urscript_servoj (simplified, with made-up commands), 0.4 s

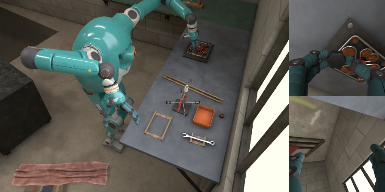R joints 63 136 -40 127 99 -67 10, 367 -496 273, 41 -33 -85, 89 34 30, 126, tips 0 -75 146, 12 74 147, -12 74 147. L joints 75 94 -61 111 -96 75 162, 478 408 97, 23 10 -97, -55 83 -4, 29, tips 0 24 145, 12 -22 146, -12 -22 146. Torso joints 453. Base. Camera 660 -964 1075, -25 61 -75, 92 40 2
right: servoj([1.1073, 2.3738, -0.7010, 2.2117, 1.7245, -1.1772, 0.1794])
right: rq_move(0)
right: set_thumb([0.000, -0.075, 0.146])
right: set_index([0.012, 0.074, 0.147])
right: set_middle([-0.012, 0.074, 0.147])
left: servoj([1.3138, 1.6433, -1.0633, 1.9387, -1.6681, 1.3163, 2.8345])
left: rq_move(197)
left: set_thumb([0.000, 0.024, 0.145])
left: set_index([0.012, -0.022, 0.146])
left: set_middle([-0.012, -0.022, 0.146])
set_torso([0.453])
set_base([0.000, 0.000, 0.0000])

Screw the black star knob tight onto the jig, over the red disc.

right: servoj([1.1118, 2.3793, -0.7008, 2.2113, 1.7291, -1.1774, 0.1759])
left: servoj([1.3685, 1.5490, -1.1206, 1.4211, -1.4420, 1.4866, 2.8222])
left: rq_move(227)
left: set_thumb([0.000, 0.004, 0.136])
left: set_index([0.012, -0.005, 0.141])
left: set_middle([-0.012, -0.005, 0.141])
set_torso([0.452])
set_base([0.000, 0.000, 0.0001])
